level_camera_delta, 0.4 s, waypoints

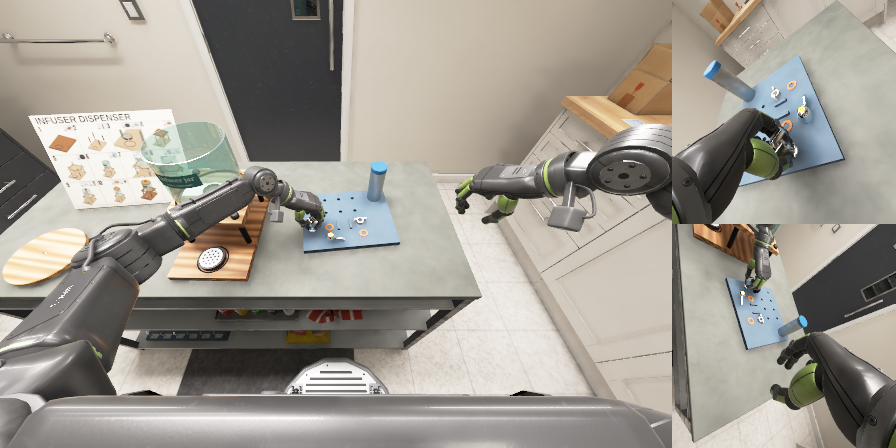R 294 358 313, 12 98 13, -71 0 70, 32, tips 15 23 124, 23 70 125, 6 71 125, -10 40 66, -21 39 60. L -79 554 434, -1 100 0, -95 0 -31, 9, tips 16 -36 123, 23 -61 125, 6 -60 124, -10 -41 65, -21 -39 59. Base. Head 0 52. Camera 599, 0 78 62, 100 0 0

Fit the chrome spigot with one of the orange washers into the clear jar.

R500500500500500500501t500499500i501501499m500500500r500500500l501500499 L500500500500501500491t500492497i500505499m500505498r500500495l501499496 B500500500 E500500
